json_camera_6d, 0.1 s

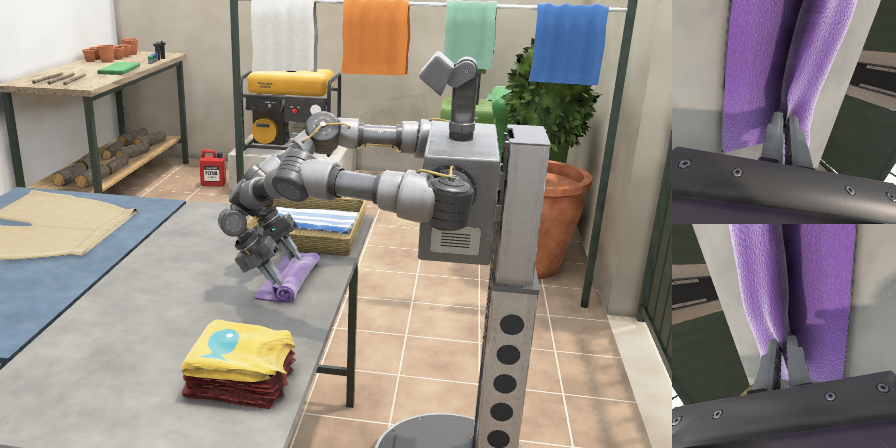R -123 98 2136, 54 83 16, -83 48 30, 9. L -163 158 1987, 56 79 27, 81 -45 -37, 5. Base. Camera 923, 1 -93 -37
{"right": {"position": [-0.123, 0.098, 2.136], "rotation": [-0.171, 0.297, -0.939, -0.826, 0.477, 0.301], "gripper": 0.009}, "left": {"position": [-0.163, 0.158, 1.987], "rotation": [0.171, -0.426, 0.889, 0.812, -0.449, -0.372], "gripper": 0.005}, "base": [0.000, 0.000, 0.000]}

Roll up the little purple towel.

{"right": {"position": [-0.133, 0.101, 2.139], "rotation": [-0.168, 0.297, -0.940, -0.844, 0.449, 0.293], "gripper": 0.007}, "left": {"position": [-0.172, 0.160, 1.989], "rotation": [0.173, -0.425, 0.888, 0.826, -0.428, -0.366], "gripper": 0.004}, "base": [0.000, 0.000, 0.000]}
